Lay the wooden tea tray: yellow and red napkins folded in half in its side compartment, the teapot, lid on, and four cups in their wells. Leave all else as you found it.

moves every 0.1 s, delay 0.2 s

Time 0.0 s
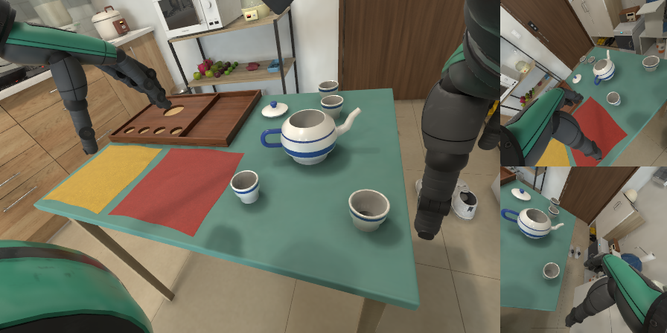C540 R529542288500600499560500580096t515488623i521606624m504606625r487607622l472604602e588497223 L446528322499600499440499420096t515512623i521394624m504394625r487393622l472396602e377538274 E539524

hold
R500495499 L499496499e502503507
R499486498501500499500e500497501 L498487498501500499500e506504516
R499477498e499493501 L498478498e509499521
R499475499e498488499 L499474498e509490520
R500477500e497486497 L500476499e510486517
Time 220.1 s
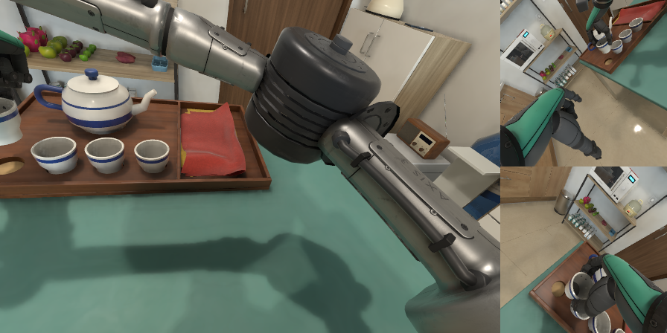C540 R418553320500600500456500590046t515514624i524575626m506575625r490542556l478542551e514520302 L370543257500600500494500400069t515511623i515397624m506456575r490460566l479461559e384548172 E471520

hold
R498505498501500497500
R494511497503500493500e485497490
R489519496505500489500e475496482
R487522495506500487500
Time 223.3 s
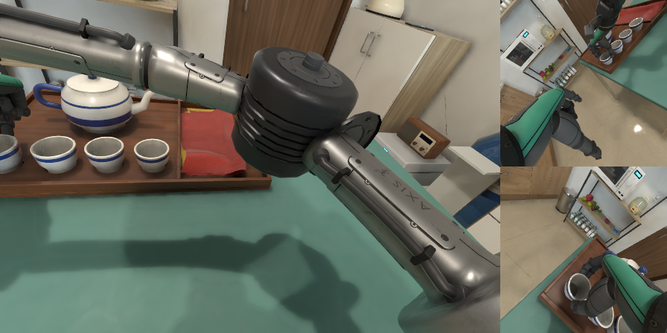C540 R414565319500600499456501590052t515511625i524579626m506578625r490542556l478542551e511524300 L370543257500600500494500400069t515511623i515397624m506456575r490460566l479461559e384548172 E471520

R506446496r500499506
R518453489l500500503
R532463482l500500502
R540474478r500500502l500500502
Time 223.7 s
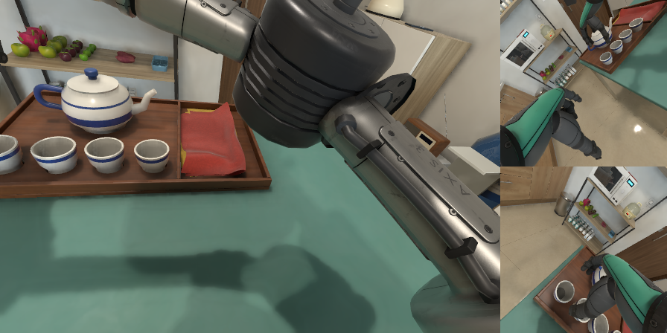C540 R414544318500600500456500590073t515503625i524590626m506590625r490539561l479539557e510512297 L370543257500600500494500400069t515511623i515397624m506456575r490460566l479461559e384548172 E471520

R540482477r500500502e534489512
R532488481
R523491486
R512497493
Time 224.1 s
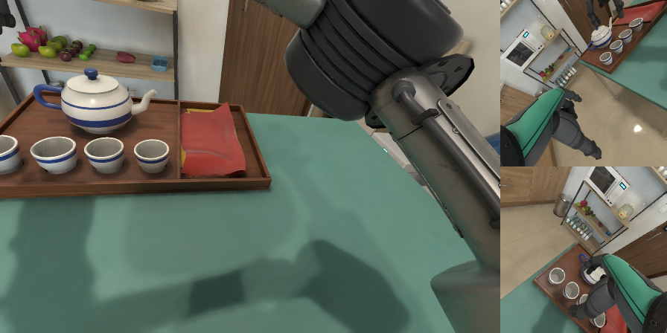C540 R429532310500600500456500590073t515502625i524591626m506591625r490540565l478539559e522506302 L370543257500600500494500400069t515511623i515397624m506456575r490460566l479461559e384549172 E471520

R504499498
hold
hold
hold
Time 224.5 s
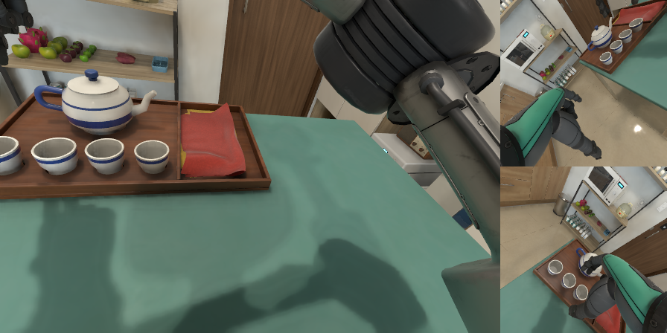C540 R435530307500600500456500590073t515502625i524591626m506591625r490540566l478539559e527505304 L370543257500600500494500400069t515511623i515397624m506456575r490460566l479461559e384549172 E471520

hold
R500500499
hold
hold
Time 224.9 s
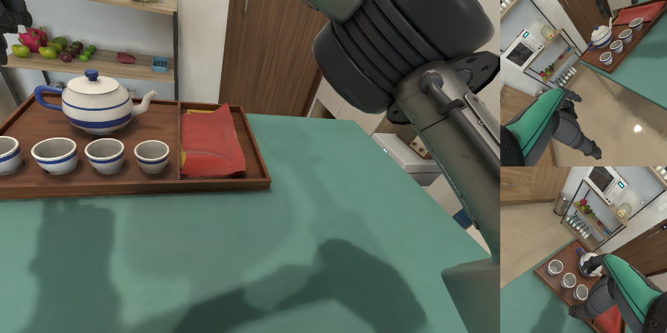C540 R435530307500600500456501590073t515502625i524591626m506591625r490540566l478539559e527505304 L370543257500600500494500400069t515511623i515397624m506456575r490460566l479461559e384549172 E471520

hold
hold
hold
hold
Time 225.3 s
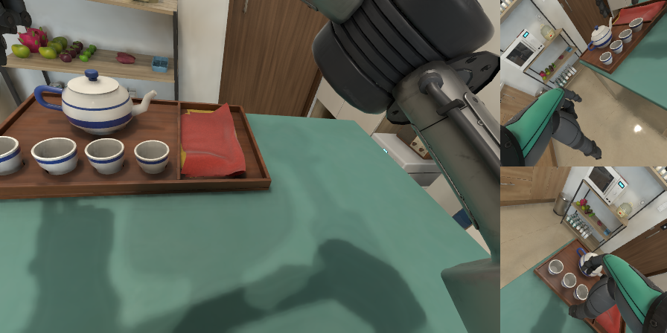C540 R435530307500600500456501590073t515502625i524591626m506591625r490540566l478539559e526505304 L370543257500600500494500400069t515511623i515397624m506456575r490460566l479461559e384549172 E471520

hold
hold
hold
hold
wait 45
done
